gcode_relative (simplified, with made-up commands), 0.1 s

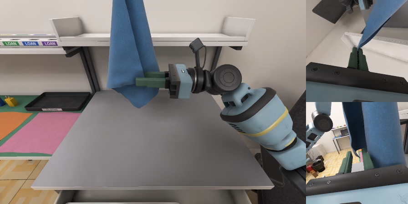R 550 30 396, 4 100 1, 100 -4 0, 26. L 586 57 648, 39 -68 -62, 59 70 -39, 2. Base. Head 0 36. Camera 243 0 542, 81 0 -59, 0 -100 0

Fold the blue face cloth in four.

T2 G91 G1 X0.0 Y0.0 Z0.0 A0.0 B0.0 C0.0 S0.0
